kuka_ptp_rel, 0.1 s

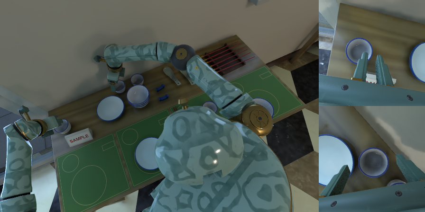R joints 124 8 -116 50 138 -76 18, 741 -72 90, 23 18 -96, 64 -77 1, 94. L joints 112 44 -86 75 -112 77 -14, 738 262 120, 44 -26 -86, -40 -91 7, 17. Torso joints 135. Base. Camera 178 66 784, 37 -25 -89, -69 -71 -9

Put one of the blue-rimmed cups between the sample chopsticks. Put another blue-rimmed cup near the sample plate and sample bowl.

R: PTP_REL {A1 0.03, A2 0.01, A3 -0.01, A4 0.06, A5 -0.01, A6 0.02, A7 0.04}
L: PTP_REL {A1 -0.29, A2 -0.16, A3 0.16, A4 -0.53, A5 -0.93, A6 -1.34, A7 0.75}
